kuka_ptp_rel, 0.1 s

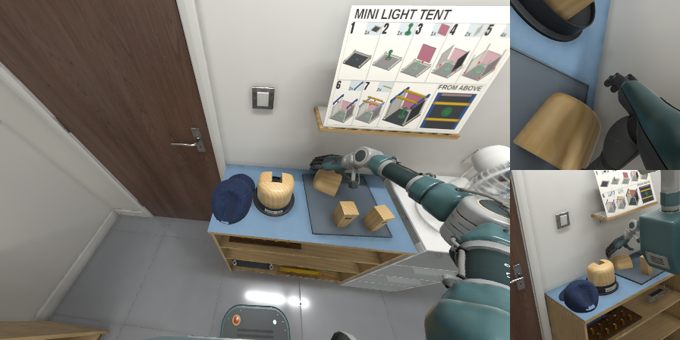R joints 67 51 -87 63 106 -37 -74, 664 -326 92, 30 -25 -92, 43 90 -10, 96, tips 16 -36 107, 21 130 107, 4 130 109, -12 130 105, -30 122 87. Torso joints 839. Base. Camera 133 -2 708, 66 3 -75, 4 -100 0

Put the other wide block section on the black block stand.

PTP_REL {A1 -0.64, A2 -0.53, A3 0.32, A4 -1.03, A5 0.05, A6 0.60, A7 -1.02}
SET_little({little_x -0.1, little_y -0.2, little_z -0.9})
